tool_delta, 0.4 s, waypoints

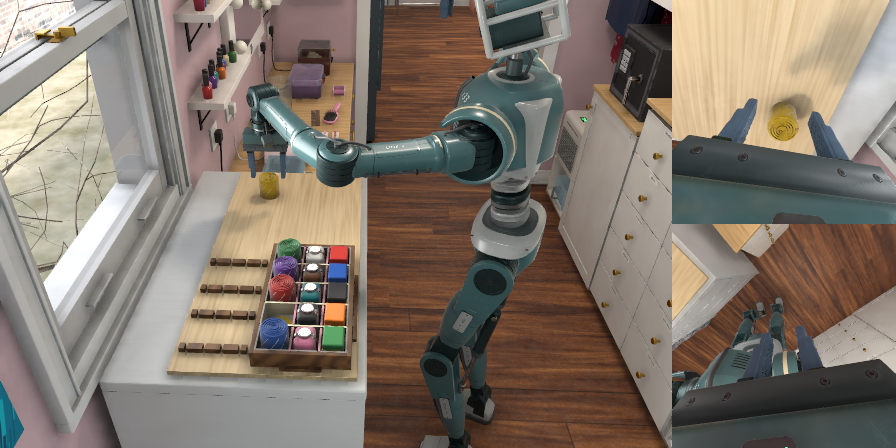R 314 418 1685, -1 100 0, 47 0 88, 30. L -178 732 1313, 0 100 0, -100 0 5, 68. Base. Camera 843, 0 56 83, 100 0 0

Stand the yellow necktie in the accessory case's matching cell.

R500500500500500500500 L450510513499500499500 B500500500
